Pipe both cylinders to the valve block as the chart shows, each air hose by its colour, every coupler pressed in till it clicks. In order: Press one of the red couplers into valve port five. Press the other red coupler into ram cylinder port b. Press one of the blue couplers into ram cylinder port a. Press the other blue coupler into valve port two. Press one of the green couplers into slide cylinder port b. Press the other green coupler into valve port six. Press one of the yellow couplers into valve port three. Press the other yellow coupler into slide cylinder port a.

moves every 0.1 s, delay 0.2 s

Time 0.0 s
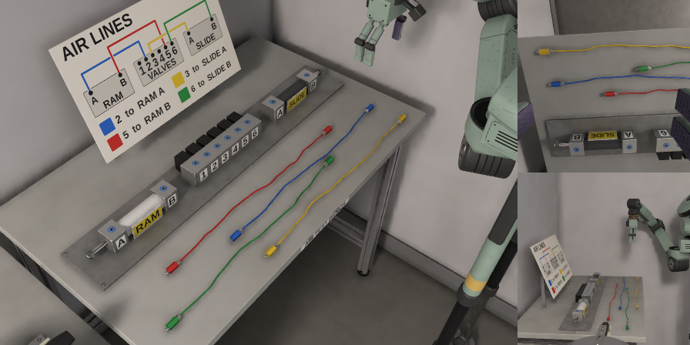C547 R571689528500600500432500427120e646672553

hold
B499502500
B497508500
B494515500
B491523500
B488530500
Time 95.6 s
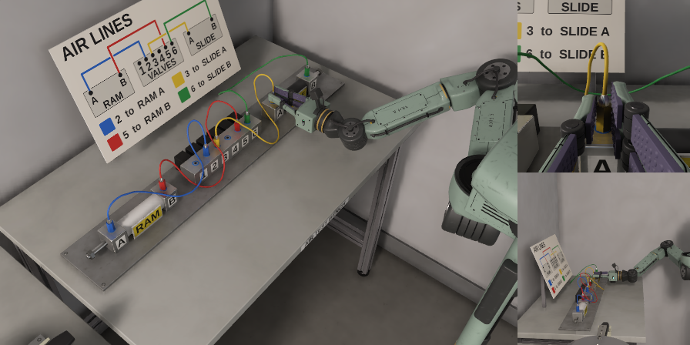C547 R513745555422500563563500578014e643708520

hold
hold
R502499498
R509495493
R517488487
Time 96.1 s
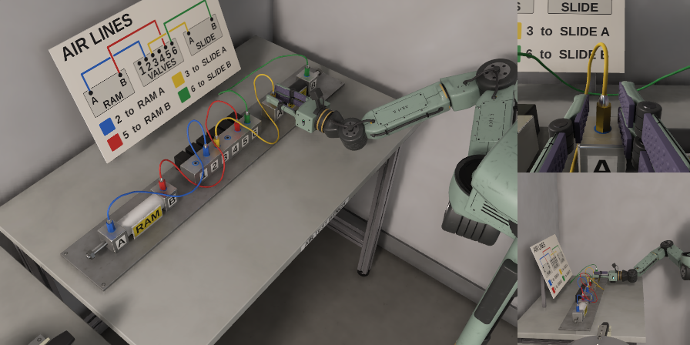C547 R513745555422500563563500578028e643708520

R522475483
R523464481500500500532e530482480
R522460481e534492479
R521463484e531498480
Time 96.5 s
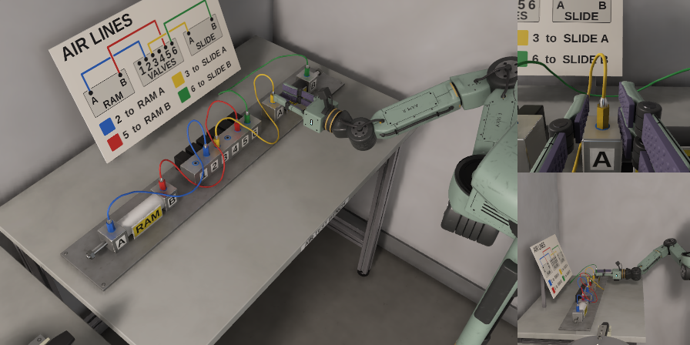C547 R519739551422500563563500578028e649703517

R519466485e528499481
R516471487501500501500e522496483
R509483492e512496489
Re504498496
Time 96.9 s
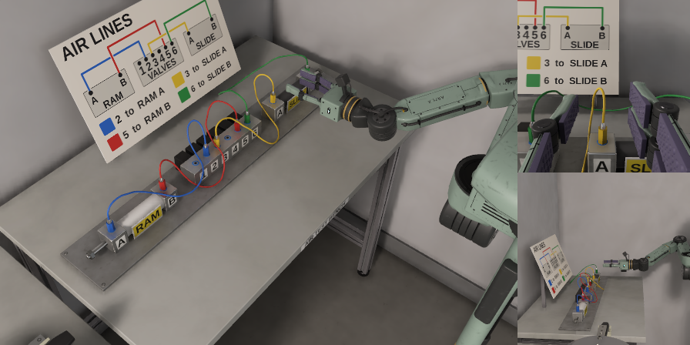C547 R528724543423501563563500577053e663700508

hold
hold
hold
R500500500
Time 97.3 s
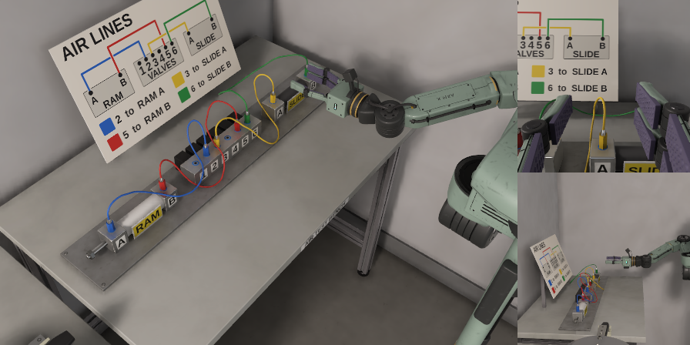C547 R530720541423500563563500577060e665698505

hold
hold
hold
hold
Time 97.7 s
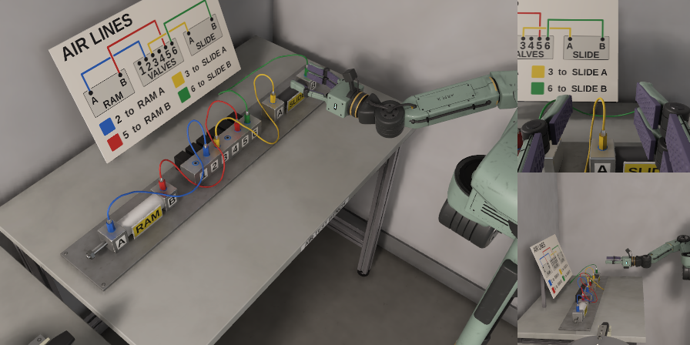C547 R530719541423500563563500577060e665698505

hold
hold
hold
hold
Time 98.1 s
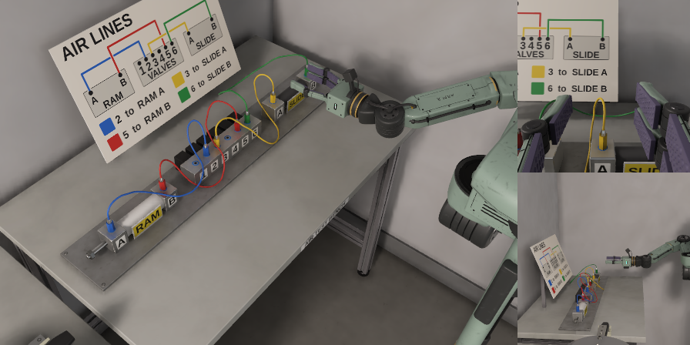C547 R530719541423500563563500577060e665698505

done
